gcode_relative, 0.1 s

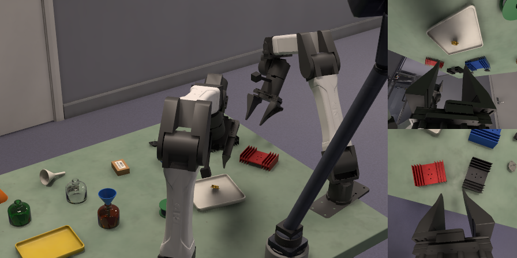R 404 -336 89, -6 55 -83, 95 28 12, 44. L 285 -41 118, 24 -45 -86, 88 48 0, 54. Camera -668 960 1005, 62 -61 -50, -69 -72 2

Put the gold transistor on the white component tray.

M2
